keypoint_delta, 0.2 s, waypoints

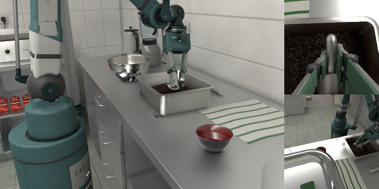R 142 349 1093, 0 89 -45, -97 -12 -22, 19. Camera 460, -1 34 94, 100 4 0

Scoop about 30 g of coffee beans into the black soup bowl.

R499505504476506513513510521
